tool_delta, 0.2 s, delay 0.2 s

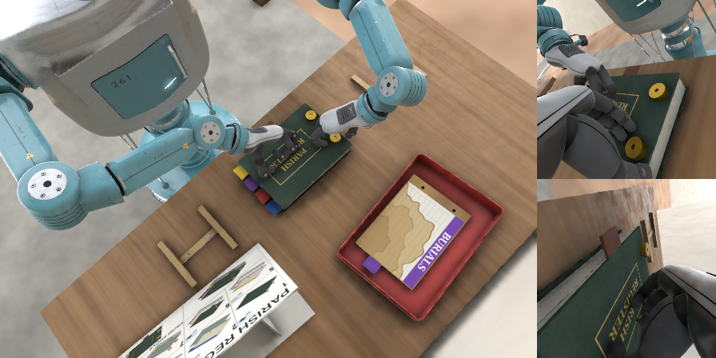R -52 852 341, 39 81 -43, 75 0 66, 30, tips 14 16 107, 16 78 107, 6 44 74. L 69 836 396, 0 100 0, 99 0 15, 43, tips 15 -18 125, 24 -76 126, 6 -75 125. Base. Camera 1711, -10 94 34, 99 10 0

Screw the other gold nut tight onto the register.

R503498506500500500501t502500501i500499501m500500500 L499501479500500500499t500500500i500501500m500500500 B500500500
